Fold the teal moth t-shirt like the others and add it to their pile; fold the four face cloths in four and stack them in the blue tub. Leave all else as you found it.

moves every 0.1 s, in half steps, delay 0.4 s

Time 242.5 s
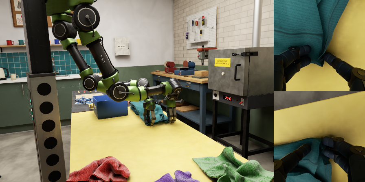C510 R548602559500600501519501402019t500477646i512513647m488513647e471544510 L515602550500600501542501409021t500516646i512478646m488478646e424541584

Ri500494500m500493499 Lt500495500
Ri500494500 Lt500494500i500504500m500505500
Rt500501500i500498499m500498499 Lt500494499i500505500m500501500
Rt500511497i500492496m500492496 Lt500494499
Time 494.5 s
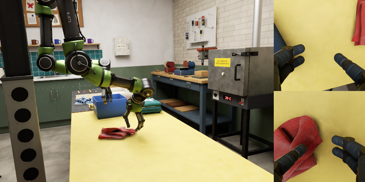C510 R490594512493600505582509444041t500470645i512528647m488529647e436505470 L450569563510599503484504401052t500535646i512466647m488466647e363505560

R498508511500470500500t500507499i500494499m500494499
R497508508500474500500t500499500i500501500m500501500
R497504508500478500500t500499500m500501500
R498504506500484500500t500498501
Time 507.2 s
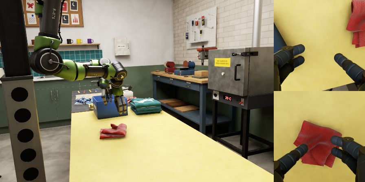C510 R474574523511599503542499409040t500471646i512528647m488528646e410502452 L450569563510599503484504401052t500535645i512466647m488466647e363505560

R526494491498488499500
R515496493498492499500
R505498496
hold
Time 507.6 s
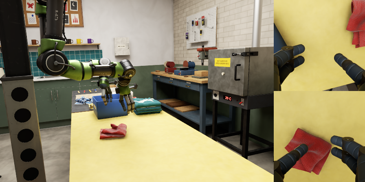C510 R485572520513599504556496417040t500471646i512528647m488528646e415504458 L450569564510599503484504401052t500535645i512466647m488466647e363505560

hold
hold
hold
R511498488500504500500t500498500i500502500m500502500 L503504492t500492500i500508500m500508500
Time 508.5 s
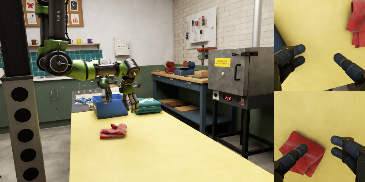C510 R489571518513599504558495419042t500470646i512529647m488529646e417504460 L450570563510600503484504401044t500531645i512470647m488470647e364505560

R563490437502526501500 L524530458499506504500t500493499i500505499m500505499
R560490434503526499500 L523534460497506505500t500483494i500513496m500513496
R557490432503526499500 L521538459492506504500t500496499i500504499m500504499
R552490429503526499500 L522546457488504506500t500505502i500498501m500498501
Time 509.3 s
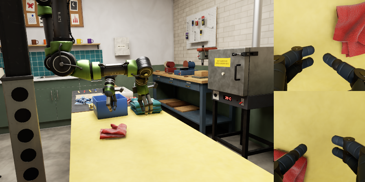C510 R508569499513599504536499407044t500469646i512530647m488530646e421505465 L458579550504600500477501403017t500516643i512483645m488482645e374505562

R529492452503518499500 L512538472489502505500
R521494463503514499500 L508528478491502503500
L504514488
R504496491 L501506496497500501500
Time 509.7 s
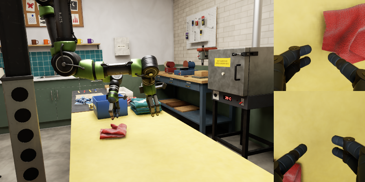C510 R516567487513599504520501402044t500469646i512530647m488530646e426505466 L462589543499600492475491403030t500524646i512478646m488478646e384505563

hold
hold
hold
hold
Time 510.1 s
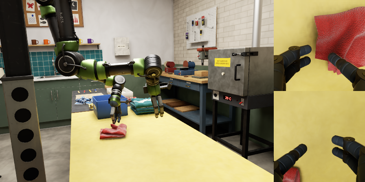C510 R520566481513599505513503401044t500469646i512530647m488530646e428505466 L463594539496599487475486404030t500524646i512478646m488477646e392503563

hold
hold
R494498501
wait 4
L498510499
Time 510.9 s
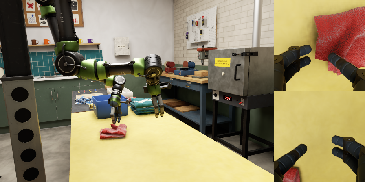C510 R520566481514599504513503401044t500469646i512530647m488530646e429505466 L463594540496599487475486404030t500524646i512478646m488477646e392503563

L498522499
L497532501
L497532501
L499524502
L497516501
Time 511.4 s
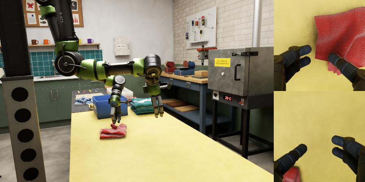C510 R520566481514599504513503401044t500469646i512530647m488530646e428505466 L463595539496599487475486404030t500524646i512478646m488477646e393503563

L500510500
L498510499
L497508501
L497508501
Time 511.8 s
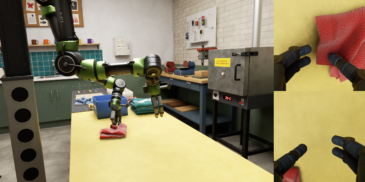C510 R520566481514599504513503401044t500469646i512530647m488530646e428505466 L463599539496599487475486404030t500524646i512478646m488477646e395503563

L497508501
L497508501
hold
hold
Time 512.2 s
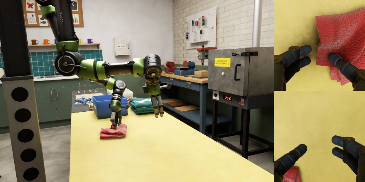C510 R520566481514599504513503401044t500469646i512530647m488530646e428505466 L463601539496599487475486404029t500524645i512478646m488477646e397502563

hold
Lt500496500i500504500m500504500
L497504498
L495504497i500504500m500504500
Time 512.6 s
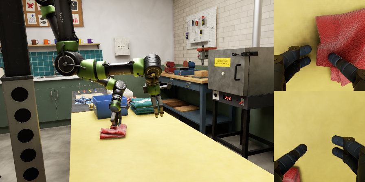C510 R520566481514599504513503401044t500469646i512530647m488530646e428505466 L464602539496599486475485404030t500524645i512478646m488477646e397502563

L496504495t500501500i500504500m500504500
Li500504500m500504500
L495506497i500504500m500504500
L495504497i500505500m500504500
L496504495m500504500
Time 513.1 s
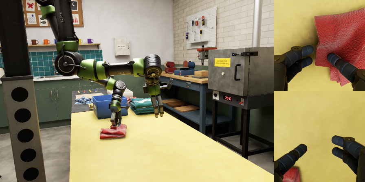C510 R520566481514599504513503401044t500469646i512530647m488530646e428505466 L463601539496599486475485404023t500522645i512482646m488482646e397502563

Li500505500m500504500
Li500505500m500505500
Li500505500m500505500
Li500505500m500505500
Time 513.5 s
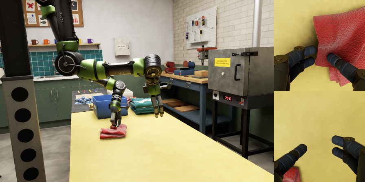C510 R520566481514599504513503401044t500469646i512530647m488530646e428505466 L463602539496599486475486404019t500522644i512486646m488486646e397502562

Li500505500m500505500
Li500505500m500505500
Li500505500m500505500
Li500506500m500506500
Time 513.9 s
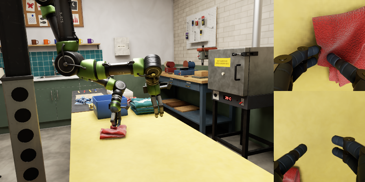C510 R520566481514599504513503401044t500469646i512530647m488530646e428505466 L463602538496599486475486404014t500522644i512492647m488491647e397502562

Li500501499m500501499
Lt500492498i500508496m500507496
Lt500482494i500514492m500514492
L496504499t500476490i500519490m500518490
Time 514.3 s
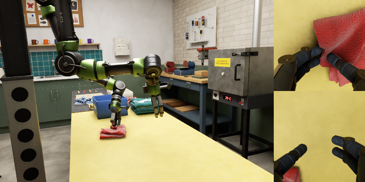C510 R520566481514599504513503401044t500469646i512530647m488530646e428505466 L463602538496599486475486404009t500522644i512496647m488495647e397502562

Li500516491
Lt500481491
Lt500481491i500517491m500508496
hold
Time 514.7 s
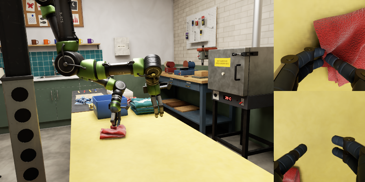C510 R520566481514599504513503401044t500469646i512530647m488530646e428505466 L463602538496599486475486404000t500517643i512501645m488502644e397502562

hold
L497498501
L497496501
L497494501
hold
L497494498
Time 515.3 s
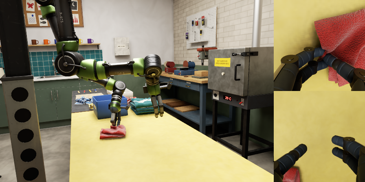C510 R520566481514599504513503401044t500469646i512530647m488530646e428505466 L463602538496599486475486404000t500515643i512501645m488509641e397502562

L497492498
L498488499
L498484499501500498500
L498480499504500498500
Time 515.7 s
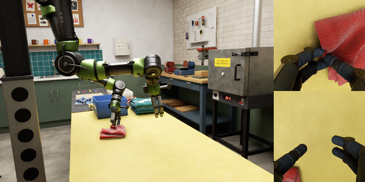C510 R520566481514599504513503401044t500469646i512530647m488530646e428505466 L463601538496599487475486404000t500515643i512501645m488509641e396502562

L497476498
L497476498504500498500t500481491
L498474499
L498476499502500497500
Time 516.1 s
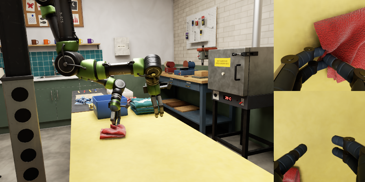C510 R520566481514599504513503401044t500469646i512530647m488530646e428505466 L463599538497599487475487404000t500515643i512501645m488509641e395503562

L498476499
L498480499
L498484499501500498500
L498488499
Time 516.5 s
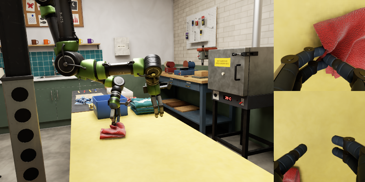C510 R520566481514599504513503401044t500469646i512530647m488530646e428505466 L463595538498599489475489404000t500515643i512501645m488509641e391504562

hold
hold
hold
L499486494501500498500
